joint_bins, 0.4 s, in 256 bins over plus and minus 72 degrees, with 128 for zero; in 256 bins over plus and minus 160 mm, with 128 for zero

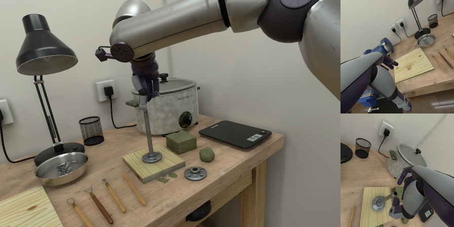R joints -34 44 68 -53 70 82, 628 -60 1060, -1 2 -100, 84 -55 -2, 17, tips 17 24 115, 26 79 114, 6 37 99, -11 31 88. L joints -24 -17 120 -49 63 57, 352 324 1143, 0 0 -100, -93 -37 0, 106, tips 17 12 136, 28 -115 137, 5 -116 138, -18 -116 134. Camera 58 182 1229, 83 -47 -30, -51 -85 -10

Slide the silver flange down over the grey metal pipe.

128 128 125 129 130 126 41 128 128 128 128 128 128 128 128 128 128 128 128 128 128 128 128 128 128 255 128 128 128 128 128 128 128 128 128 128 128 128
